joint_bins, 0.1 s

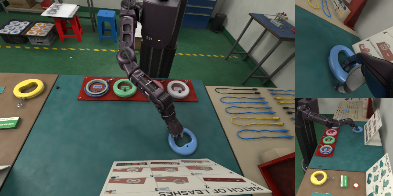R joints 68 -11 -90 51 71 -43 -2, 513 236 13, 0 0 -100, 42 91 0, 42, tips 13 12 104, 20 66 105, 5 66 105, -8 34 55, -18 32 50. Torso joints 648. Base. Camera 864 138 648, -63 -11 -77, -28 95 10

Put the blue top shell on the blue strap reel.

128 128 128 128 128 128 128 102 128 128 128 128 128 128 128 128 128 128 128 128 128 128 128 128 128 128 128
